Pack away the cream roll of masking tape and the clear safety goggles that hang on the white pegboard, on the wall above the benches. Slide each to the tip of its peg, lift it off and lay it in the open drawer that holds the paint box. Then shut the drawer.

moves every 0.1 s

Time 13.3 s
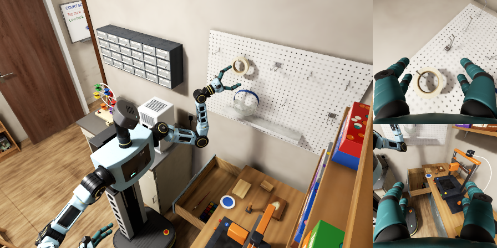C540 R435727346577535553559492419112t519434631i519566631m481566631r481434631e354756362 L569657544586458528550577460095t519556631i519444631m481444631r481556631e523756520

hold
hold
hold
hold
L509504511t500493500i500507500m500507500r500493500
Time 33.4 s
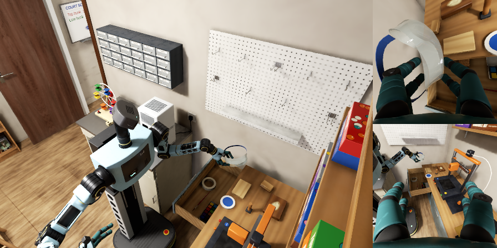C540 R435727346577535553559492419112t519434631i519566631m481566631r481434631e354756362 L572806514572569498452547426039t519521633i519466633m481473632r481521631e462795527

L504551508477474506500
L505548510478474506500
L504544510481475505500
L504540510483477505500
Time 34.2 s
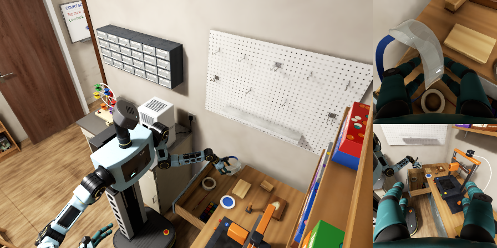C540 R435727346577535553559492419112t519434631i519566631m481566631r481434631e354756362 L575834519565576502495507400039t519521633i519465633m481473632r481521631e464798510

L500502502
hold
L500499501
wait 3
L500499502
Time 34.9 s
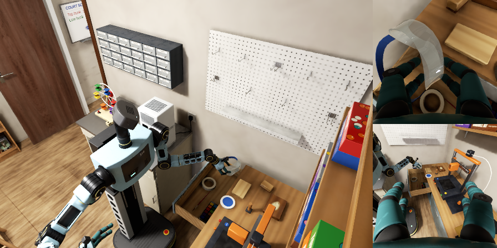C540 R435727346577535553559492419112t519434631i519566631m481566631r481434631e354756362 L575835519565576502496507400039t519521633i519465633m481473632r481521631e464798509

hold
hold
hold
L500517501500500501500
L500536501
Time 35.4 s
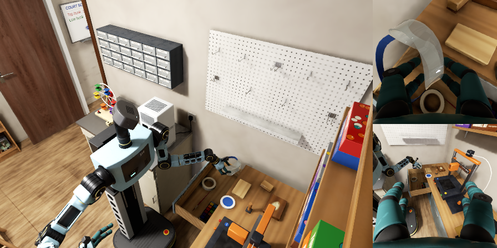C540 R435727346577535553559492419112t519434631i519566631m481566631r481434631e354756362 L575835520565576502496507400039t519521633i519465633m481473632r481521631e464798510

L500555501501500501500
L500563501
L499564501
L499562500500500500500
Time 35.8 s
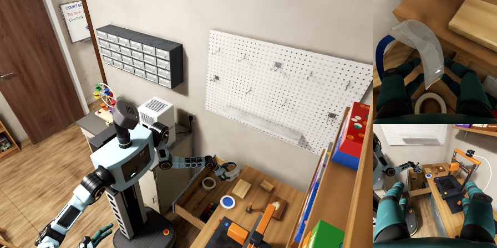C540 R435727346577535553559492419112t519434631i519566631m481566631r481434631e354756362 L576855520564577503496508400039t519521633i519465633m481473632r481521631e466798509

L498554501
L498546501
L499536501
L499528500
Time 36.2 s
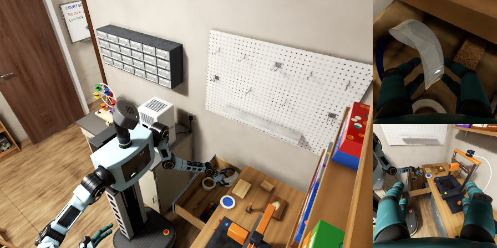C540 R435727346577535553559492419112t519434631i519566631m481566631r481434631e354756362 L575872520564577503496507400039t519520633i519465633m481473632r481521631e472797510

L499523500
L499519501
L499512501
L499506501
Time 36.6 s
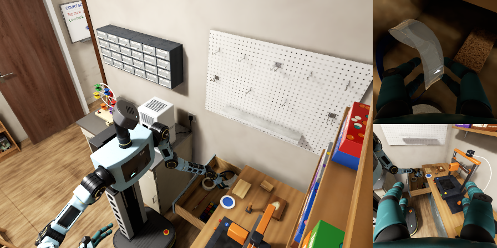C540 R435727346577535553559492419112t519434631i519566631m481566631r481434631e354756362 L575879520564577503496507400038t519520633i519465633m481473632r481521631e476796510

hold
hold
L500502501
hold
Lt500518499i500485499m500485500r500511500
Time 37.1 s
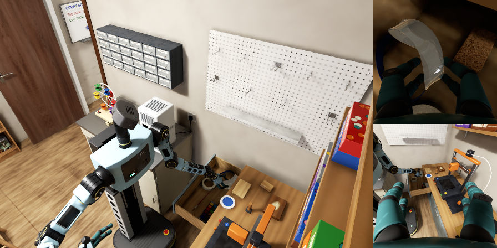C540 R435727346577535553559492419112t519434631i519566631m481566631r481434631e354756362 L575879520564577503496508400039t519520633i519465633m481473632r481520631e476796510

Lt500517499i500484499m500484500
Lt500517499i500484499m500484500r500512500
Lt500513498i500486498m500486499r500512500
Lt500503499i500496499m500495499r500507500
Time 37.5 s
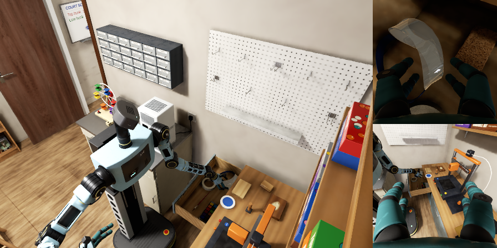C540 R436727346577535553559492419112t519434631i519566631m481566631r481434631e354756362 L575879520564577503496508400072t519538632i519450632m481458632r481532631e476796510

Lt500498499i500501499m500499499r500503499
Lt499494500
Li500503500r500499500
Lm500501500
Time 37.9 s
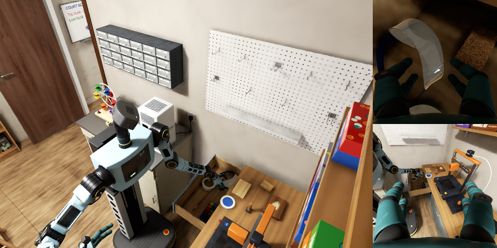C540 R435727346577535553559492419112t519434631i519566631m481566631r481434631e354756362 L575879520564577503496508400068t518535631i519451631m481457631r481535631e476796510

Lt500499500
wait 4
L500501500
hold
L500500500
hold
hold
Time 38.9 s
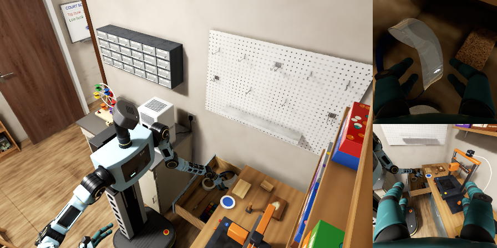C540 R435727346577535553559492419112t519434631i519566631m481566631r481434631e354756362 L575879520564577503496508400067t518535631i519451631m481457631r481535631e476796510

hold
L500490500t500511500i500503500m500497500r500512500
L500478500e487502502
L499466501e481503501
L498459501
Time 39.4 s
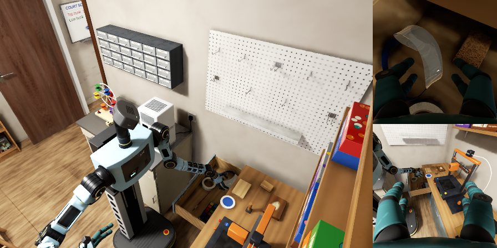C540 R435727346577535553559492419112t519434631i519566631m481566631r481434631e354756362 L575874519564577503496508400075t518545631i519453631m481455631r481544631e472797510

L498451503
L497446508499500501500
L491449525498499506500
L483457543496498511500
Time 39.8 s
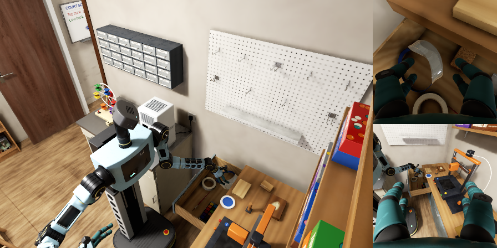C540 R435727346577535553559492419112t519434631i519566631m481566631r481434631e354756362 L574857522562578503496507400075t518545631i519454631m481454631r481546631e466797511

L475467557494498513500
L469475563493499513500
L463482563492500510500
L458487562492501507500
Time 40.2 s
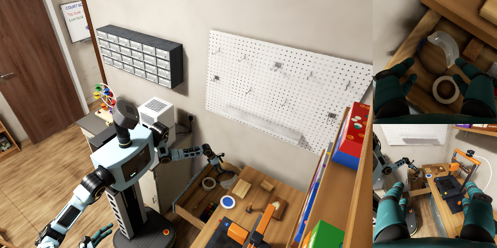C540 R435727346577535553559492419112t519434631i519566631m481566631r481434631e354756362 L564847541551586498497499400075t518546631i519454631m481454631r481546631e462796522

L453494559492501503500
L450500558493501499500
L446508553494500496500
L444516548497500493500
